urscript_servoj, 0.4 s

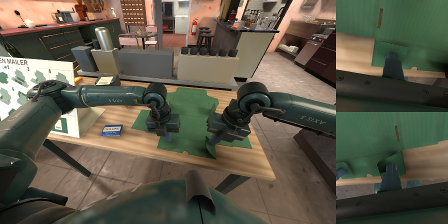R joints 83 43 -83 123 -91 85 -101, 365 -100 47, 0 18 -98, 0 -98 -18, 0. L joints 81 37 -85 120 -95 83 -96, 362 67 20, 0 -17 -98, 1 -98 17, 0. Torso joints 256. Base. Head 11 43. Camera 110 17 409, 72 14 -68, 20 -98 0
servoj([1.4535, 0.7579, -1.4413, 2.1388, -1.5808, 1.4758, -1.7646]) # right
rq_move(255) # right
servoj([1.4090, 0.6410, -1.4868, 2.0993, -1.6655, 1.4518, -1.6794]) # left
rq_move(255) # left
set_torso([0.256])
set_base([0.000, 0.000, 0.0000])
set_head([0.1996, 0.7503])

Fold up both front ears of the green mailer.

servoj([1.3912, 0.7501, -1.4828, 2.1229, -1.6622, 1.4259, -1.7756]) # right
servoj([1.3988, 0.6384, -1.4959, 2.0915, -1.6735, 1.4447, -1.6836]) # left
rq_move(253) # left
set_base([0.000, 0.000, 0.0001])
